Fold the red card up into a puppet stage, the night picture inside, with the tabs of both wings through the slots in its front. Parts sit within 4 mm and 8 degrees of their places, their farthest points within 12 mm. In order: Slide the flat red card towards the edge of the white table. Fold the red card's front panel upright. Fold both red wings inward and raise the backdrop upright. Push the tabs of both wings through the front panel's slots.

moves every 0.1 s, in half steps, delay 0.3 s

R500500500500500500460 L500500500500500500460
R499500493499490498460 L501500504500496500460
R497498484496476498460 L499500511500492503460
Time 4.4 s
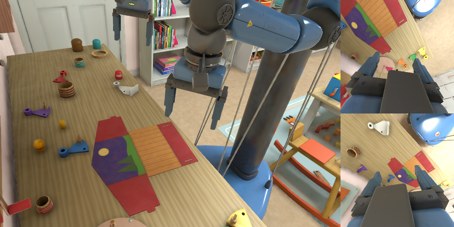C537 R474570438494600496598505483094e540537484 L517581353497600498595502468094e589537390

R493498470494458500460 L498500520498486507465
R490500454492442499460 L498498528496480508500
R491500440489432499460 L498498538499476508500
R490500430487430500460 L499502545499476508500
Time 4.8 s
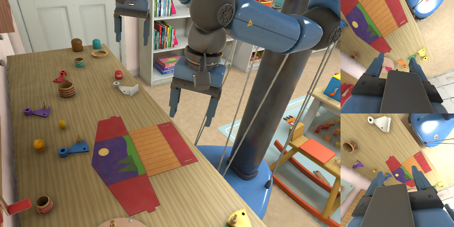C537 R474570436496600493600504496071e539537483 L517581355496600498596504472064e590537390

R496504424486430502465 L499504548498476510500
R506508424484430503500 L500504547499476511500
R516510426482432507500 L503504547501476510500
R523512428481432508500 L503506547501476510500
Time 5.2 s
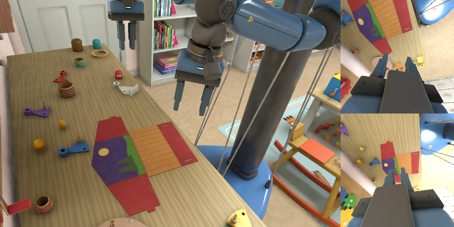C537 R472570422502599484589506546014e533536478 L517581364490599495599510490050e595538394

R528520434481432508500 L503510547501476510500
R532528439481432511500 L505514546501478510500
R533538446479434512500 L507518542502478512500
R533546456478434514500 L507520539502476512500
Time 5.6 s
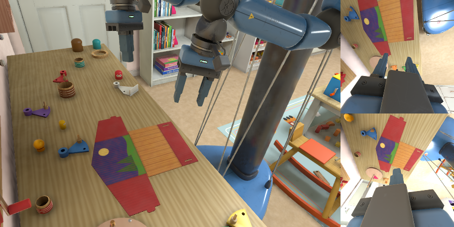C537 R475573405508596474553518583000e529534473 L517582374483598492598518508050e602538397

R531544466476434515500 L506522535503476510500
R528538474476436518500 L505522527503478510500
R519530482477446517500 L504516520503480510500
R512520487483458514500 L503510513502486509500
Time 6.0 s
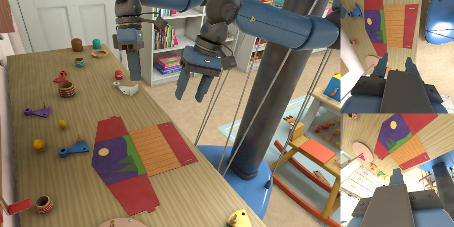C537 R483582394515592465504535594000e530534471 L518587383477597489593525526050e610538398

R508510494489474509500 L501504507501492504500
hold
hold
L500500500500500500500
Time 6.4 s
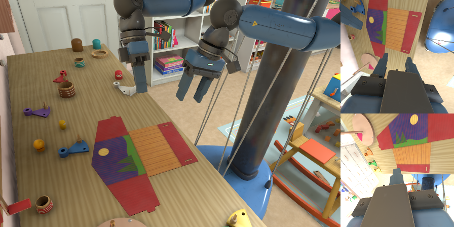C537 R487588390519589458466546582000e531534472 L519590387472595487587531538050e615538398

hold
R500500500 L500502500
R500508500e500510500 L500510500e500510500
R500522500e500524500 L500522500e500524500
R500538500e500536500 L500536500e500536500
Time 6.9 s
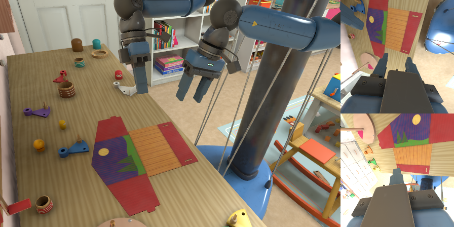C537 R487588390519588457464547581000e532534472 L519590387472595487587531539050e615538398

R500548500e500540500 L500548500e503540500
R500550500e500540500 L500550500e503540500
R500542500e500540500 L502544499e500540500
R500540500e500540500 L500540500e500540500
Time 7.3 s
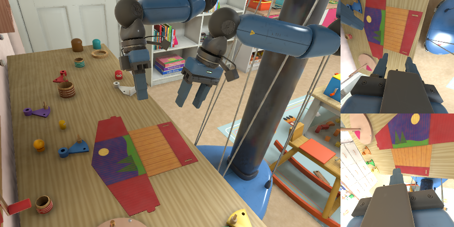C537 R487595390519588457464547581000e532539472 L519597387472595487587531539050e615542398

R500538500e500540500 L500536500e500540500
R500538500e500540500 L500536500e500540500
R500538500e500540500 L500538500e500540500
R500538500e501540502 L500538500e500540500
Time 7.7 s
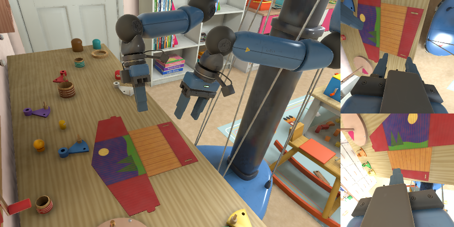C537 R487605390519588457464547581000e532548472 L519607387472595487587531539050e615551398

R500532500e501540502 L500534500e500540500
R500522500e501536502 L501522502e500536500
hold
hold
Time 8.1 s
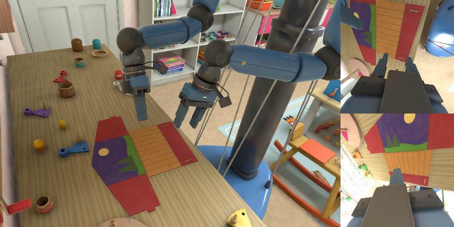C537 R487614390519588457464547581000e531557472 L519615387472595487587531539050e615560398

hold
hold
hold
R498542501 L505538503505500488500
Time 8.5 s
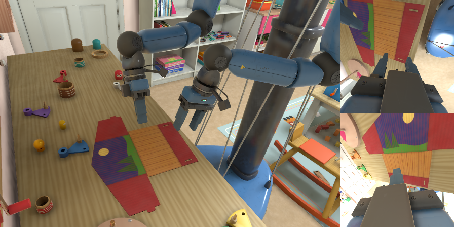C537 R487615390519588457464547581000e532561472 L519617387472595487587531539050e615565398

R498584501 L511574507512500477500
R498596501 L510582505514500473500
R498588501 L508574504512500474500
R500560503 L504550502507500484500
R500530503 L503524500
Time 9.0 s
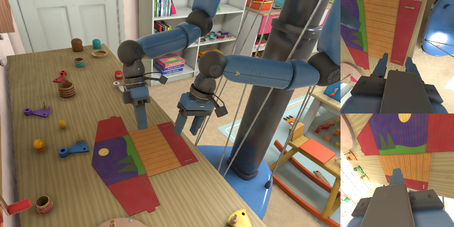C537 R487622390519588457464547581000e531561471 L520623388478597490589524540050e611565398

R503516503 L501510502
R505514503 L501506502500500500500
R508516506 L500504500
R508516506502498499500
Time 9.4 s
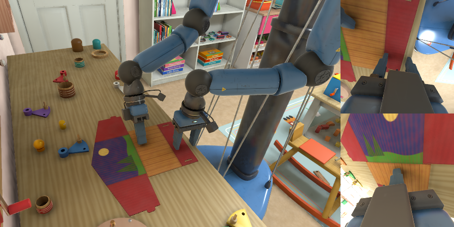C537 R486638390520588457464547581000e528560469 L521637388493600497591507541050e604565398

R508516506
hold
R508516506
hold
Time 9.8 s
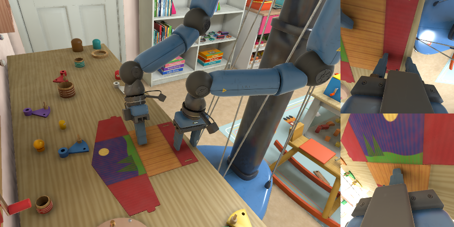C537 R486638390519588456464548580000e528560469 L522638389493600497591508541050e604565398

hold
L493506498
L490512498
L489512496
L489506493
L486506493500500500500
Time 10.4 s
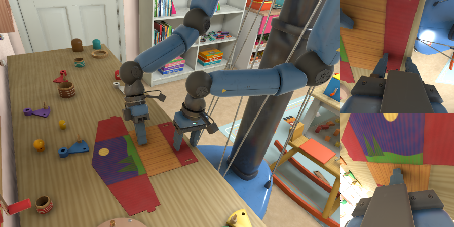C537 R486638390519588456463548580000e528560469 L521638389493600497591508541050e603565398

L484504493
L485498492
L489492493
L489482496498500501500
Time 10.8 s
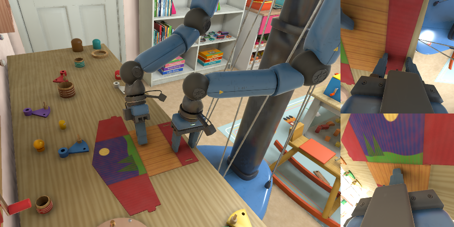C537 R486638390519588456463548580000e528560469 L520639388495600498591506541051e601565397

L489474496500500500500
L489472496
L490474495
L503490500500500503500
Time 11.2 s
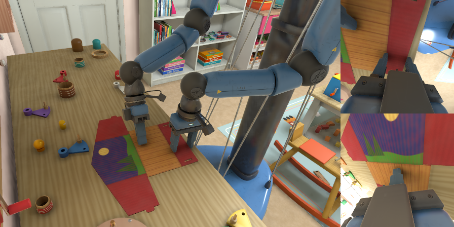C537 R486638390519588456464548580000e528560469 L518637387495600497591506541050e599565397

L515506505498500507500
L516526507495500510500
L512538505493500511500
L500526500
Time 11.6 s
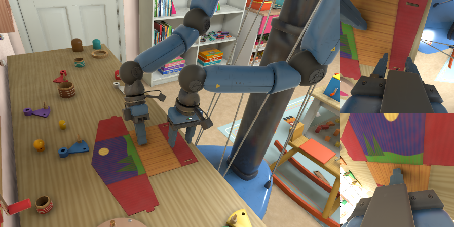C537 R486638390519588456464548580000e528560469 L517633387494600498591506541050e600565397

L488506495500500503500
L484486493498500510500
L488474495491500518500
R508516506 L488464495490500522500
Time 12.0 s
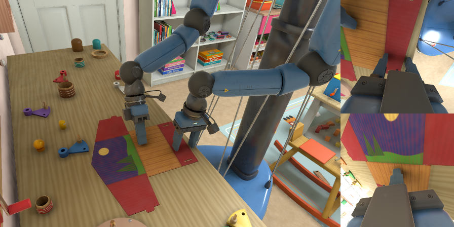C537 R486638390519588456463548580000e528560469 L520638388488599494590513540051e605565398

L486462493489500525500
L478462490491500523500
L470466486491500521500
L466476484492500515500
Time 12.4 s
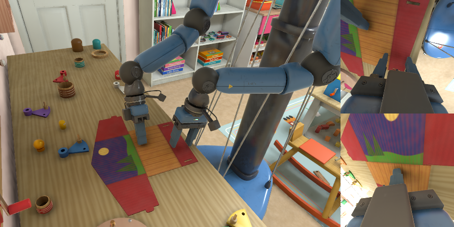C537 R486638390519588456464548580000e528560469 L517633387477597489588526539050e610565398

L462488483495500510500
L458496481498500507500
L458504481498500504500
L458510481498500504500
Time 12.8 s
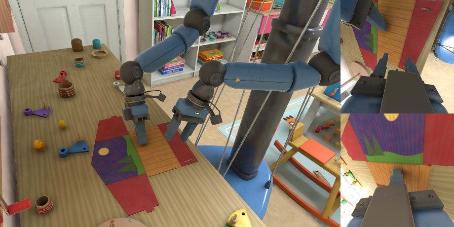C537 R486638390519588456463548580000e528560469 L512626385463591484583541537050e613565398

L460518481498498504500
L465524483
L468526487
L478522490
